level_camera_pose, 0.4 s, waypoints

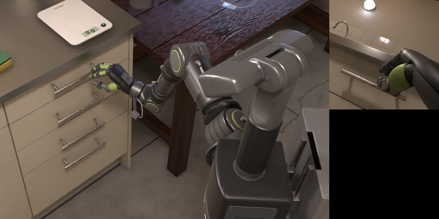R -157 1125 1152, -89 41 20, -33 -88 35, 13, tips 18 39 110, 24 66 113, 6 71 113, -11 73 111, -28 73 99. Camera 1189, 5 74 68, 100 -6 0
R461781538411541520467412535013t500500500i500500500m500500500r500500500l500500500

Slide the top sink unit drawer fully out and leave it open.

R451788547410536525471409529027t499489503i501506501m500501501r500501500l500501501
